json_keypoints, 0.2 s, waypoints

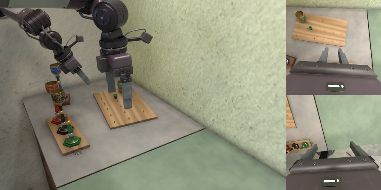R 526 -264 1111, 0 0 -100, 0 -100 0, 110. L 529 135 1024, 51 -1 -86, -2 -100 0, 33. Base. Camera 320 -886 1406, 37 83 -42, 90 -43 -6
{"right": {"points": [526.7, -263.5, 1231.3, 526.4, -198.6, 1111.3, 526.4, -328.6, 1111.3]}, "left": {"points": [467.6, 136.6, 1127.2, 528.8, 108.9, 1024.3, 529.7, 161.5, 1024.2]}, "base": [0.0, 0.0, 0.000]}

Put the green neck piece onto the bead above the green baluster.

{"right": {"points": [526.9, -263.4, 1231.3, 526.6, -198.5, 1111.2, 526.6, -328.5, 1111.3]}, "left": {"points": [505.1, 172.1, 1126.3, 567.5, 146.6, 1023.6, 566.6, 199.2, 1023.5]}, "base": [0.0, -0.1, 0.000]}
